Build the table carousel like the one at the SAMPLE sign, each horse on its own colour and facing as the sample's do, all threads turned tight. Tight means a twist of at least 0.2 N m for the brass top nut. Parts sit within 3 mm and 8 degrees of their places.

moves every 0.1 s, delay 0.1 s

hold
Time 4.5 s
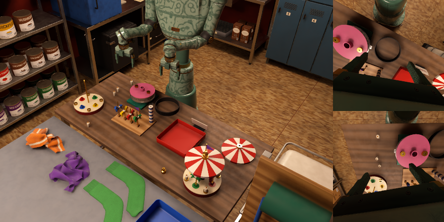C541 R431776688501600500590499457110e471731747 L505781659501600500590500456110e564730699

Le503500495
Le507499488
Le510499484
hold
hold
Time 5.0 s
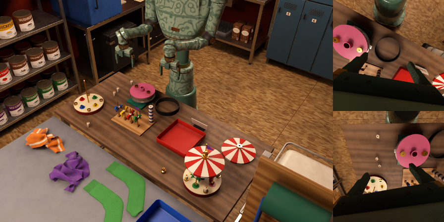C541 R431776688501600500590499457110e471731747 L505781659501600500590499456110e567730695

L500499501
hold
hold
hold
Re495500504
Re488501508
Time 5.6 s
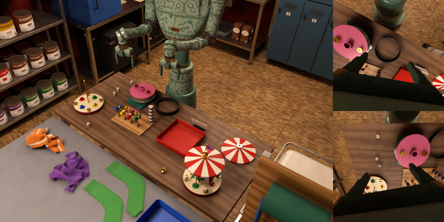C541 R431776688501600500590499457110e470731747 L505781659501600500590500456110e567730695

Re485501510
hold
hold
hold
hold
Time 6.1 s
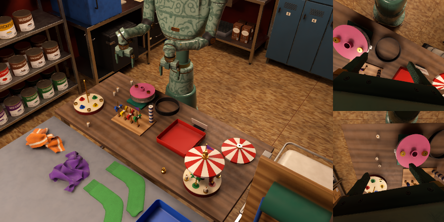C541 R431776688501600500590499457110e466731750 L505781659501600500590499456110e567730695

B499497501
B496492504
B493485507
B491478511
B489472513
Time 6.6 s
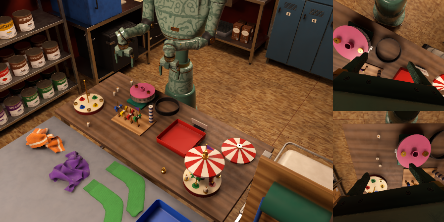C541 R429776690501600500591500458110e462731753 L503781662500600500591500458110e564730700

B486467515
B485464517
B485463518
B485463517
B485465516
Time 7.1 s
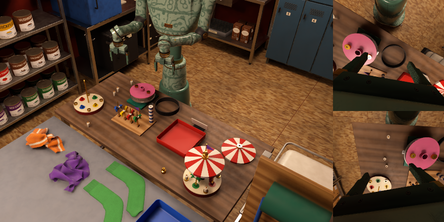C541 R420776698501600500593499463110e451731762 L495781674501600500593500463110e555730713

B486468515
B488472513
R501499500 B491478510
B494484508
B497491504
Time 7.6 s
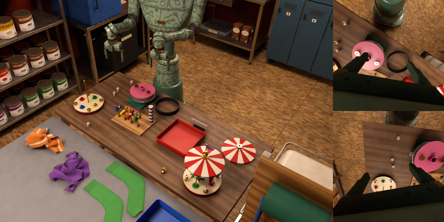C541 R410776706501600500595499468110e437731771 L487781686501600500595499467110e544730729

hold
hold
hold
hold
hold
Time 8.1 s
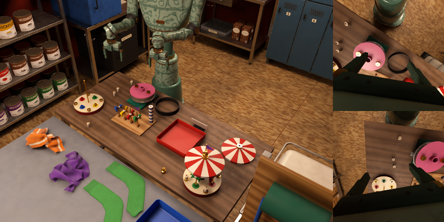C541 R410776706501600500595499468110e437731771 L486781686501600500595500468110e543730729

hold
Le510497485
L500499500e519494470
Le522490462
Le520486461
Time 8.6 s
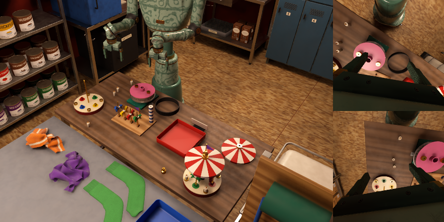C541 R409776706501600500595499468110e437732771 L486781686501600500595499468110e549728720

Le517482460
Le514479460
Le510476461
L500499500e506474463
Le502472465
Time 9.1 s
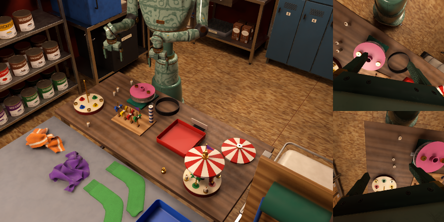C541 R409776706501600500595499468110e437732771 L486781686501600500595499468110e555719703

L499500501e499470467
Le496469469
Le493468471
Le490467474
Le487466477
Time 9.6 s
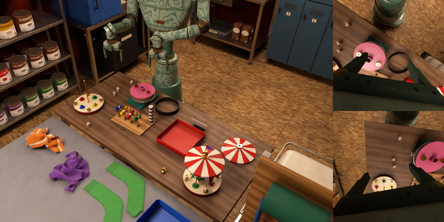C541 R409776706501600500595499468110e437732771 L486781686501600500595499468110e554704687

L500499501e484465479
L500497501e484468483
L501491500e492477489
L501481500e500483492
L502468500e506479490
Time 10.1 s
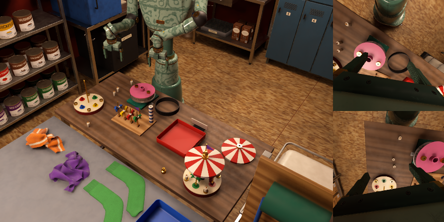C541 R409776706501600500595499468110e437731771 L486780686501600500595499468110e548688677

L503457500
L505450499
L507447498
L510446497
L513447497
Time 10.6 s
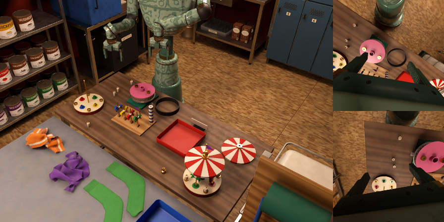C541 R409776706501600500595499468110e437732771 L488758685500600500595500468110e553674672

L516448496
L519449495
L522451494
L525452493
L528453492
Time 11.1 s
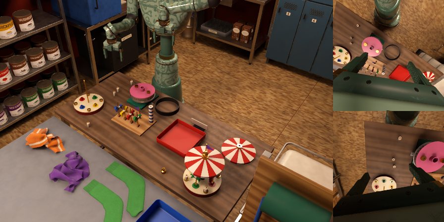C541 R409776706501600500595499468110e437732771 L498729683500600500595500469110e568651670

L531456491
L534458490
L536460490
L538463489
L540465489
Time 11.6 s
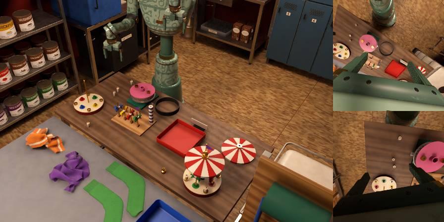C541 R409776706501600500595499468110e437732771 L515706678500600500595500469110e589639679

L542466488
L543466488
L544467488
L544468488
L544469487
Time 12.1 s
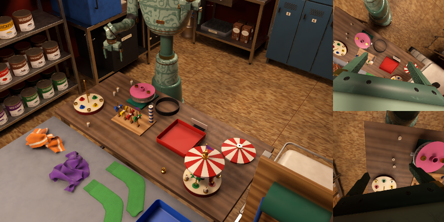C541 R409776706501600500595499468110e437732771 L537689672500600500595500468110e608636693

L543471488
L538477489
L532483490
L523491493
L515497496
